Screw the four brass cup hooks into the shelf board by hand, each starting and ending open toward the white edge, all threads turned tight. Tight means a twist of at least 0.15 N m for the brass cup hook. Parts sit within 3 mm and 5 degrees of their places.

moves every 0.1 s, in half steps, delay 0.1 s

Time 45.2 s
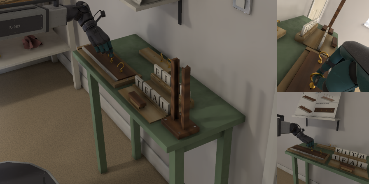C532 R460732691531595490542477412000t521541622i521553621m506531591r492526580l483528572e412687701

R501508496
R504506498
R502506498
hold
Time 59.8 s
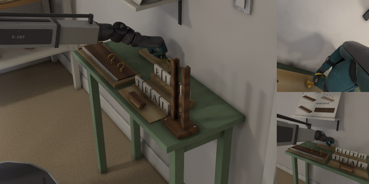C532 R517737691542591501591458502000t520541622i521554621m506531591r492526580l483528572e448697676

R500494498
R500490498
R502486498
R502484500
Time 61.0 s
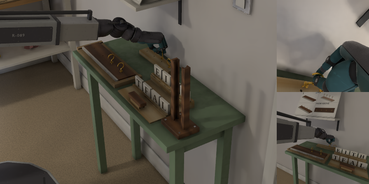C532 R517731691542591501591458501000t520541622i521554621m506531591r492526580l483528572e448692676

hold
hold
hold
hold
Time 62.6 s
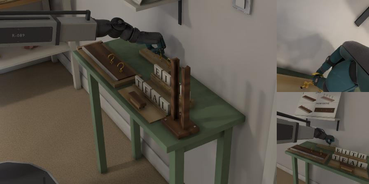C532 R515731691542591501591458501000t520541622i521554621m506531591r492526580l483528572e447692676

hold
hold
hold
hold
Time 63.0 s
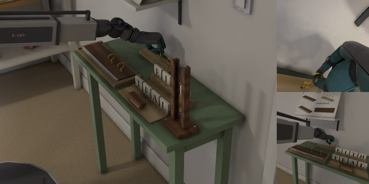C532 R515731691542591501591458501000t520541622i521554621m506531591r492526580l483528572e447692676

hold
hold
R502502498
R504504498
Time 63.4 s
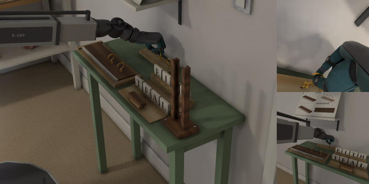C532 R515732691542591501591458501000t520541622i521554621m506531591r492526580l483528572e447692676

R506504497
R507506495
R507508495
R507508495
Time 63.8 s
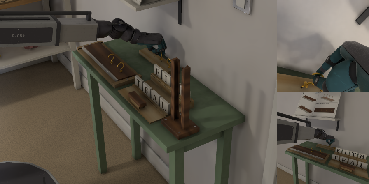C532 R516733690542591501591458501000t520541622i521554621m506531591r492526580l483528572e448693675

R508506497
R508506497
R504506498
hold
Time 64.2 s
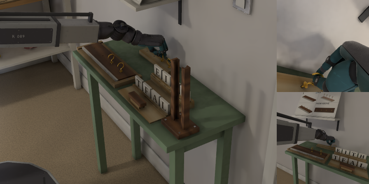C532 R517734690542591501591458502000t520541622i521554621m506531591r492526580l483528572e449695675

hold
hold
hold
R500502502
R499502504
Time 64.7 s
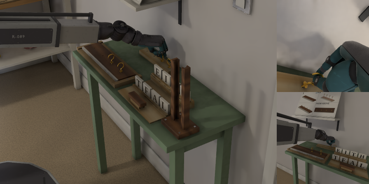C532 R517735690542591501591458501000t520541622i521554621m506531591r492526580l483528572e449695675

R499500506
R499500508
R499502510
R499504510
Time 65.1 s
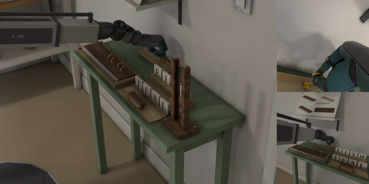C532 R517735692542591501591458501000t520541622i521554621m506531591r492526580l483528572e448695677

R499506508
R500506504
R500506500
R500506498
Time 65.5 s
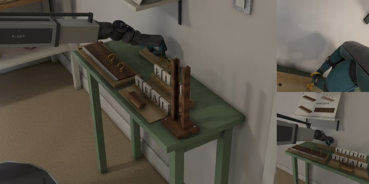C532 R516736693542591501591458501000t520541622i521554621m506531591r492526580l483528572e448696678

R502504498
hold
hold
hold
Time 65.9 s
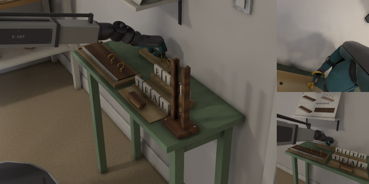C532 R516737693542591501591458501000t520541622i521554621m506531591r492526580l483528572e448697678

hold
R501500496
R503500492
R503500490
R503500494
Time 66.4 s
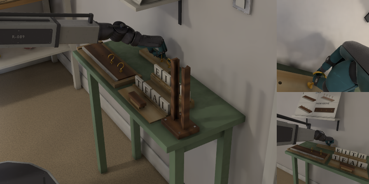C532 R517737692542591501591458501000t520541622i521554621m506531591r492526580l483528572e448697677

hold
R502496498
R500490498
R500486500
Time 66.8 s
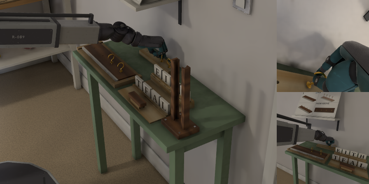C532 R517736692542591501591458502000t520541622i521554621m506531591r492526580l483528572e448696677

R502484500
R502484498
R502484498
hold
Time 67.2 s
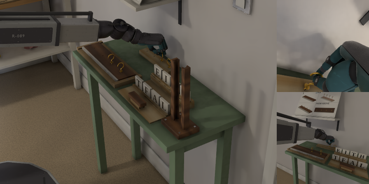C532 R517733692542591501591458502000t520541622i521554621m506531591r492526580l483528572e448693677

hold
hold
hold
hold
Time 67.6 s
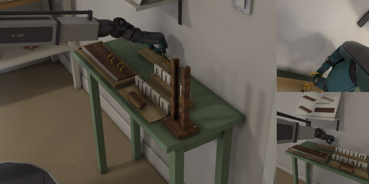C532 R517732692542591501591458501000t520541622i521554621m506531591r492526580l483528572e449693677

hold
R490494503498492502500
R479486509498484502500
R464476517498474502500
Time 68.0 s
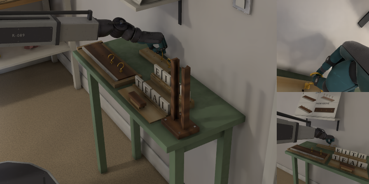C532 R515731692541591502591459505000t520541622i521554621m506531591r492526580l483528572e447691676

R449470524497462504500
R433466530495450507500
R426466535495444507500
R420468538495438507500
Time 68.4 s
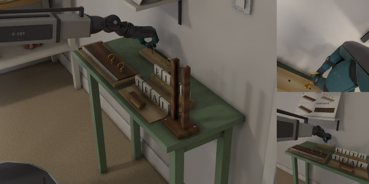C532 R503725699536593510586462534000t520541622i521554621m506531591r492526580l483528572e438683670

R415472543493434507500
R411478545493432505500
R411486547492430503500
R411496547492430503500
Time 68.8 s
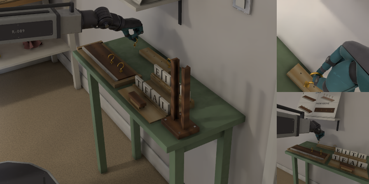C532 R484720709526595519562469572000t520541622i521554621m506531591r492526580l483528572e433677667

R411502545492430503500
R411506545492430501500
R411512547492430499500
R411520547492432499500
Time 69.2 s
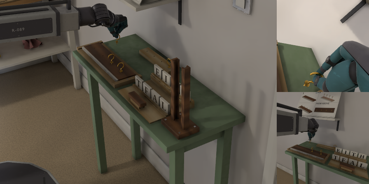C532 R464720719516596522518475595000t520541622i521554621m506531591r492526580l483528572e432676671

R413524545492434497500
R420526540494440497500
R433524532494448499500
R452520522496462499500
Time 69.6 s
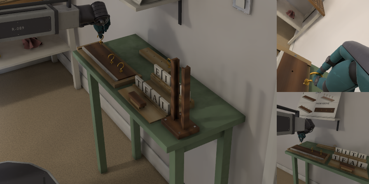C532 R445726729510597523473481594000t520541622i521554621m506531591r492526580l483528572e430679681

R469514514498476500500
R487508506498488502500
R496502502
R500500500500498500500
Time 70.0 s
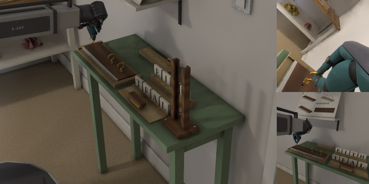C532 R439728731507597522459483589000t520541622i521554621m506531591r492526580l483528572e430680684

hold
hold
hold
hold
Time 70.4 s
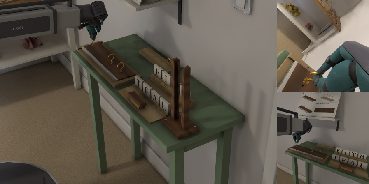C532 R439728732507597522458483589000t520541622i521554621m506531591r492526580l483528572e430680684

hold
R502502498503502496500
R503504496505502491500
R503504496505502489500
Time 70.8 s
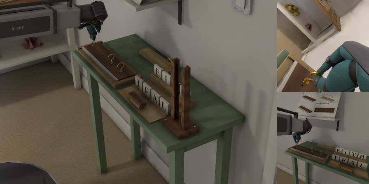C532 R439729732509597523458482589000t520541622i521554621m506531591r492526580l483528572e429681683

R504502498505502489500
R502502498505502493500
hold
R502500498500500500500
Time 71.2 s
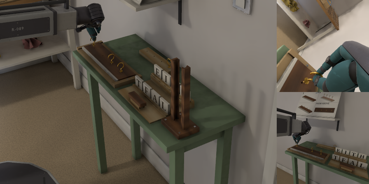C532 R440729731515595526458482589000t520541622i521554621m506531591r492526580l483528572e426682681

hold
hold
R502502500
R502504502500502500500
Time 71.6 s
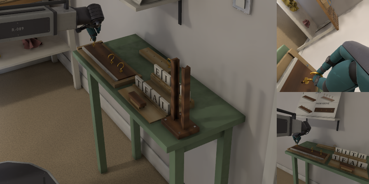C532 R440729731515595526458482589000t520541622i521554621m506531591r492526580l483528572e427682682

R504506503
R504508503500502500500
R502508504
R502508504
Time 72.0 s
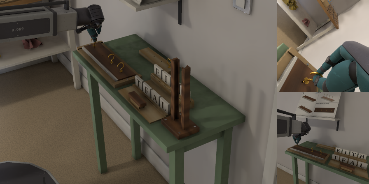C532 R440731732516595526459483590000t520541622i521554621m506531591r492526580l483528572e427683683

R504506503
R504506501
R502506498
R501506496
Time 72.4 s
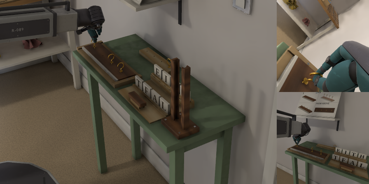C532 R441733733516595526459483590000t520541622i521553621m506531591r492526580l483528572e427684683

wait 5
R502498498
hold
hold
hold
Rt500489501i500512503
hold
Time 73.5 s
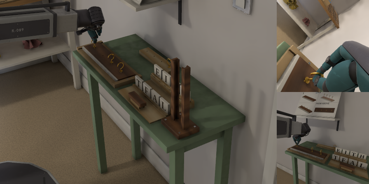C532 R441733733516595526459483590000t520541622i521554621m506531591r492526580l483528572e427685683

Ri500510502
hold
hold
hold
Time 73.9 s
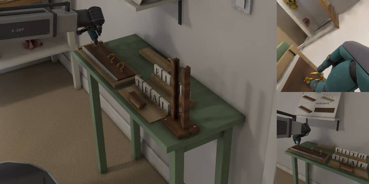C532 R441733733516595526459483590003t520530623i521565623m506531590r492526580l483528572e427685683

hold
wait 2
R500490496
R497480494
R497468490
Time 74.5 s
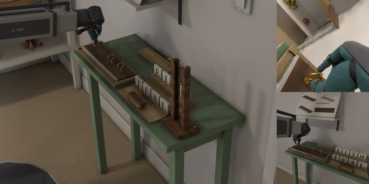C532 R440731732516595526459483590003t520530623i521565623m506531590r492526580l483528572e426683683

R497460488
R497466488
R497476492
R500488496
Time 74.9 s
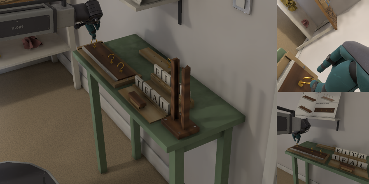C532 R439724730516595526459483590003t520530623i521565623m506531590r492526580l483528572e425677681

hold
hold
Ri500501500
Rt513506499i501513501m500503506r499501501
Rt536524491i502539496m499524526r498511518l500501503
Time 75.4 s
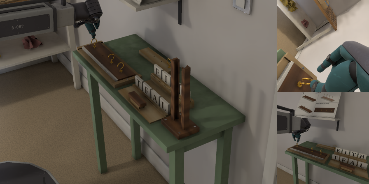C532 R439723730516595526459483590004t522530623i521567623m506531591r492526581l483528572e425677681

Rt545543476i504562481m498575532r493550538l491523526
Rt533556462i505560471m499608506r492595525l481558530
Rt504555458m500596481r493601496l477583509
R502498498t490537470r497566482l483568490
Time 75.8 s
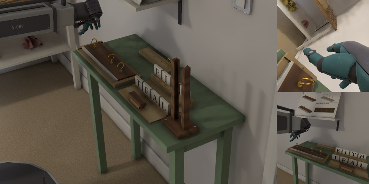C532 R439723730516595526459483590033t571585588i526634600m504631614r484610615l466578604e425677681

Rt488517487i501506493m500515488r500522487l493532487
Rt493505498i500498501m500498502r500505496l498511491
Rt500499502i498480513m500483513r501495504l500501499
Rt504496503i497464517m500464517r502479510l503491505
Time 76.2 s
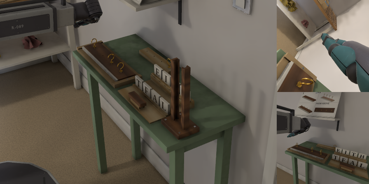C532 R439723730516595526459483590021t558602575i526634599m504643605r483634601l459614588e425677681

Rt505494504i497460512m500454512r503462512l506475510
Rt504496503i498471504m500464506r502461507l506469508
Rt503497502l505473502
Rt502498501i500491499m500491498r500489499
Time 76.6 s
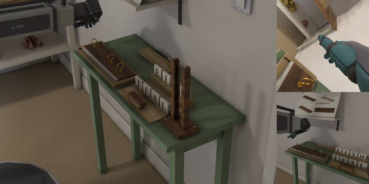C532 R439723730516595526459483590000t563597579i523594611m504598618r486592612l466583597e425677681

Ri500495499r500495499
Ri500491499m500491498r501491498l501493499
R500498498498506500500i499484497m500482497r501482496l503487498
R498496496494514501500i499485497m500483497l502487498
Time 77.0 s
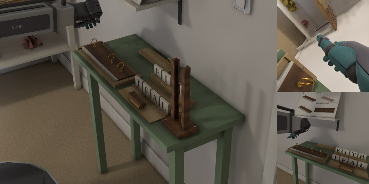C532 R439723730516596525461483590000t564596580i523583609m504587615r487581610l468572595e424676681

R493492493486524500500i500496499m500496499r500496499l500497499
R489490491478534499500t499500500i500496499m500496499r501496499l500497499
R487490490472546501500t498501500i500496498m500495498r501496498l500497499
R487488490468556504500t496502499i500495498m500494498r501495498l501496499
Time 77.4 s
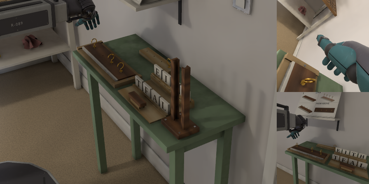C532 R437722728519598505485498599000t563596580i523574607m504577613r488572608l469565594e415671683

R484488488467560508500t495503499i500494498m500494497r500494498l501496499
R484488488469560510500t502499500i500499500m500499500r500498500l500498499
R486494488469560512500
R489498489470562516500
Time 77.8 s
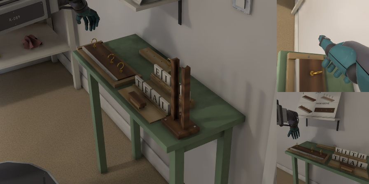C532 R433720725508597476528521594000t563597580i523570606m504573612r488568606l469561593e407665692

R491506493470564520500
R496514497472562522500
R500520500477556523500
R504522503482548520500
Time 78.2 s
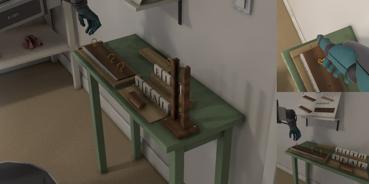C532 R430722723478589461560544566000t564596580i523571606m504573612r488568607l469561592e410664704

R509520505488536516500
R511518507492524513500
R511510507495512509500
R510504503498504502500
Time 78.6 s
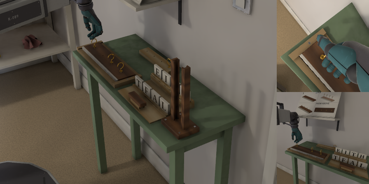C532 R431726725461583460567555550000t564596580i523571606m504573612r488568607l469561592e417667710

R506502499
hold
R502500500
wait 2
R502512498
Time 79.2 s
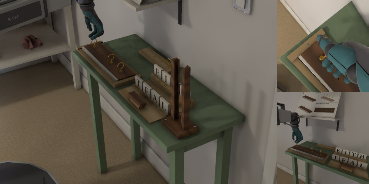C532 R432726725462583461568555549000t564596580i523571606m504573612r488568607l469561592e417668710

R502524498
R502528498
R502526500502506502500
R499516506504532501500
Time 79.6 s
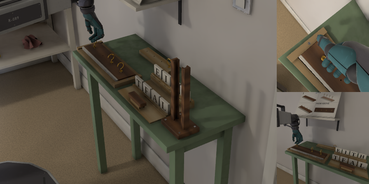C532 R432731725461583461568555549000t564596580i523570606m504573612r488568607l469561592e417672710

R496506513504562503500
R496500517506576503500
R498500518506578503500
R502500518505578505500
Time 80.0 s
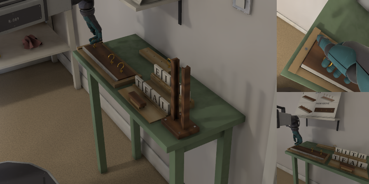C532 R430732729447584485582554517000t564596580i523570606m504573612r488568607l469561592e417673710

R504500516505572505500m501500499
R505500509502546504500i499502501
R504500501500512502500i498502501m502500499
R501500494498478500500
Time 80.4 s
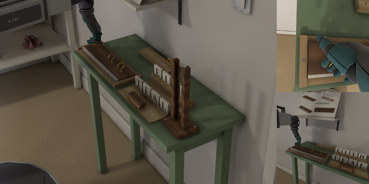C532 R430732733444583510581556485000t564596580i523570606m504573611r488568607l469561592e417673711

R500502486498454498500
R502502484498444496500i499502500m501499500
R502502482498440496500
R504500481496440499500
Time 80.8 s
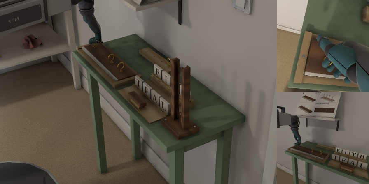C532 R430732730446584490583555511000t564596580i522571606m505573611r488568607l469561592e417673710

R506500483494440499500
R508500485494442499500i499500500
R508500485496442499500
R510500485496440497500m501500501
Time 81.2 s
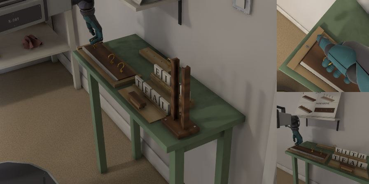C532 R431732726458583464571555544000t564596580i522571606m505572611r488568607l469561592e417673710

R510500487496444497500
R509500491496466499500
R504500498498488500500
Rm499500500
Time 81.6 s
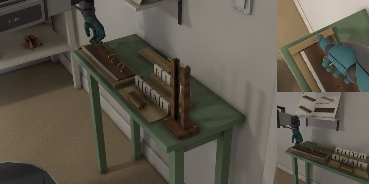C532 R434732723473583451555555563000t564596580i522571606m506573612r488568607l469561592e417673710

hold
R502500498i501499500m499501499
hold
hold
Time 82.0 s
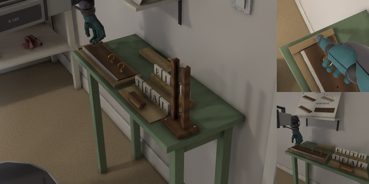C532 R433732723473583451554555563000t564596580i522571606m505573612r488568607l469561592e417673710

Ri500503501m500503501r500503501l500503501
Ri501513503m500514504r499514504l499511503
Ri501516504m500518504r499518504
Ri501515503m500516503r499515503l498511502
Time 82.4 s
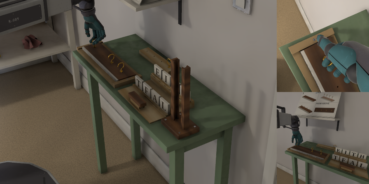C532 R433732723473583451554555563000t564596580i523577608m504581614r487575609l469567594e417673710

Rl499507501
hold
hold
hold
